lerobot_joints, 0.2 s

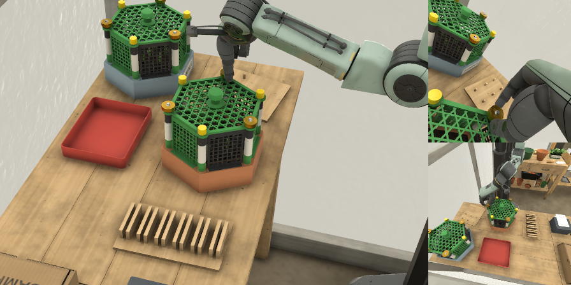R joints 58 16 88 -35 -88 66, 280 -528 185, 0 -2 -100, -60 -80 2, 10, tips 15 36 147, 21 77 149, 8 54 76, -13 51 68. Torso joints 834. Camera 1017 432 1038, -44 -60 -67, -82 57 3
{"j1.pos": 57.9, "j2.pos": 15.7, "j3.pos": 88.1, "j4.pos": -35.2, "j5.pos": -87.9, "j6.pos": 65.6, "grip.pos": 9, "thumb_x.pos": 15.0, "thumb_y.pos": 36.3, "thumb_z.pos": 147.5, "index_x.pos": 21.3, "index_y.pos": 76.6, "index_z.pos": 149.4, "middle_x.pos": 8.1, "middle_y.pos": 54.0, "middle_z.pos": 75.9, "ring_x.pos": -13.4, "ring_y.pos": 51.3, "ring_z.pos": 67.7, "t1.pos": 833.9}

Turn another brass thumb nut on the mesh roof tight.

{"j1.pos": 56.6, "j2.pos": 20.1, "j3.pos": 82.0, "j4.pos": -37.7, "j5.pos": -95.7, "j6.pos": 77.9, "grip.pos": 0, "thumb_x.pos": 24.8, "thumb_y.pos": 57.4, "thumb_z.pos": 141.5, "index_x.pos": 24.0, "index_y.pos": 55.9, "index_z.pos": 142.5, "middle_x.pos": 8.1, "middle_y.pos": 53.7, "middle_z.pos": 76.1, "ring_x.pos": -13.4, "ring_y.pos": 51.4, "ring_z.pos": 67.5, "t1.pos": 833.9}
